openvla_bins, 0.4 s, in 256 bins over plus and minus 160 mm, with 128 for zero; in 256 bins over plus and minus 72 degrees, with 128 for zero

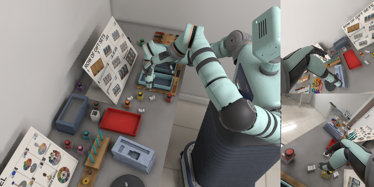R 61 -32 1332, 15 66 73, -30 74 -61, 18, tips 13 18 105, 13 60 105, 5 36 62. L 70 -79 953, 1 61 79, 100 -4 2, 81, tips 13 10 103, 18 -89 104, 3 -90 105. Base. Camera 1142, 0 -61 -79

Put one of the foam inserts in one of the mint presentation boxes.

111 187 78 133 121 139 26 128 131 128 128 126 128 128 128 128 128 128 128 128 128 128 255 128 128 128 128 128 128 128 128 128 128 128 128
